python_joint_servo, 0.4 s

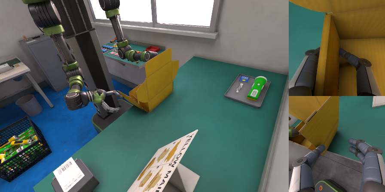R joints 27 -2 101 82 -103 40, 539 -210 86, 71 52 -47, 44 -85 -28, 59, tips 0 -39 146, 12 38 147, -12 38 146. L joints -8 5 99 25 -69 76, 632 134 20, 65 19 -74, -2 -96 -27, 3, tips 0 12 142, 12 -11 147, -12 -7 145. Torso joints 585. Base. Camera 1082 -510 602, -57 53 -63, 74 66 -12
right.servo_j([0.465, -0.027, 1.767, 1.423, -1.793, 0.693])
right.gripper.move(0.059)
right.move_thumb(0.000, -0.039, 0.146)
right.move_index(0.012, 0.038, 0.147)
right.move_middle(-0.012, 0.038, 0.146)
left.servo_j([-0.147, 0.091, 1.724, 0.439, -1.211, 1.321])
left.gripper.move(0.003)
left.move_thumb(0.000, 0.012, 0.142)
left.move_index(0.012, -0.011, 0.147)
left.move_middle(-0.012, -0.007, 0.145)
torso.move(0.585)
base.move(0.000, 0.000, 0.000)

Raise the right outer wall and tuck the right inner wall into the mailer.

right.servo_j([0.326, 0.008, 1.790, 1.465, -1.749, 0.946])
right.gripper.move(0.061)
right.move_thumb(0.000, -0.040, 0.146)
right.move_middle(-0.012, 0.038, 0.147)
left.servo_j([-0.152, 0.087, 1.708, 0.435, -1.190, 1.314])
left.gripper.move(0.000)
left.move_thumb(0.000, -0.005, 0.134)
left.move_index(0.012, 0.010, 0.137)
left.move_middle(-0.012, 0.007, 0.138)
